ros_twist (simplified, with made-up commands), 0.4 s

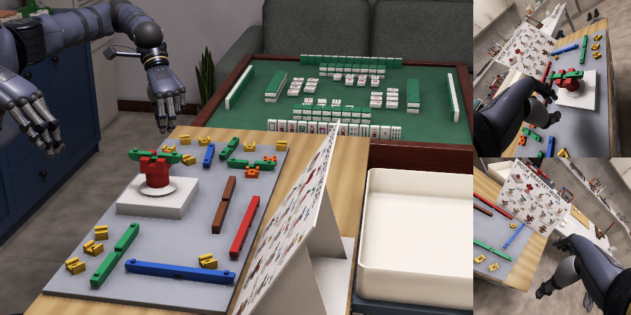R 424 -334 329, 0 0 -100, 100 0 0, 96, tips 15 -12 123, 21 106 124, 4 106 125, -13 107 122, -28 104 102. L 443 183 160, 6 -8 -100, -65 76 -10, 24, tips 15 -27 124, 24 -66 126, 6 -66 125, -10 -40 65, -21 -39 60. Camera 1033 -1199 743, -26 87 -41, 96 28 -2

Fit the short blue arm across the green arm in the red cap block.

right_twist: {linear: {x: 0.000, y: 0.000, z: 0.000}, angular: {x: 0.00, y: 0.00, z: 0.00}}
right_gripper: {position: 0.096}
right_thumb: {thumb_x: 0.000, thumb_y: 0.000, thumb_z: 0.000}
right_index: {index_x: 0.000, index_y: 0.000, index_z: 0.000}
right_middle: {middle_x: 0.000, middle_y: 0.000, middle_z: 0.000}
right_ring: {ring_x: 0.000, ring_y: 0.000, ring_z: 0.000}
right_little: {little_x: 0.000, little_y: 0.000, little_z: 0.000}
left_twist: {linear: {x: 0.040, y: 0.164, z: -0.060}, angular: {x: -0.06, y: -0.06, z: 0.89}}
left_gripper: {position: 0.024}
left_thumb: {thumb_x: 0.000, thumb_y: 0.000, thumb_z: 0.000}
left_index: {index_x: 0.000, index_y: 0.000, index_z: 0.000}
left_middle: {middle_x: 0.000, middle_y: 0.000, middle_z: 0.000}
left_ring: {ring_x: 0.000, ring_y: 0.000, ring_z: 0.000}
left_little: {little_x: 0.000, little_y: 0.000, little_z: 0.000}
